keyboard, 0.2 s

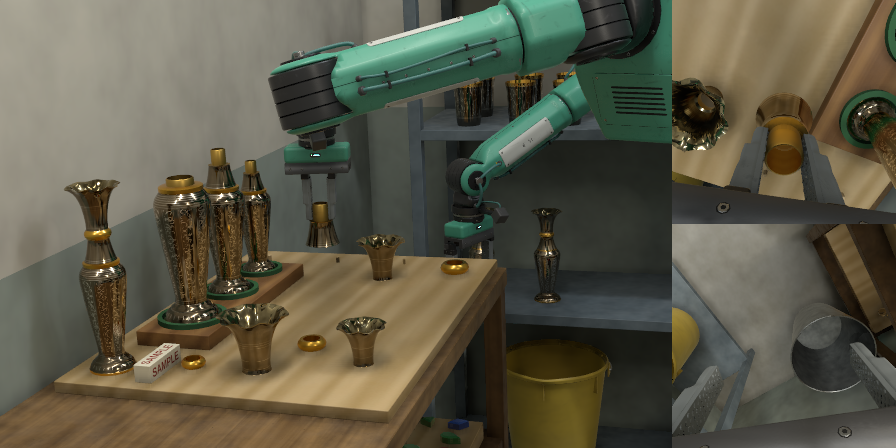R 240 648 2119, 0 100 0, -67 0 -74, 110. L -53 427 1830, -1 100 0, -99 -1 13, 28. Base. Camera 1394, -1 24 97, 100 6 0

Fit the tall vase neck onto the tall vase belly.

L> a7 r31 s22 q8 x28
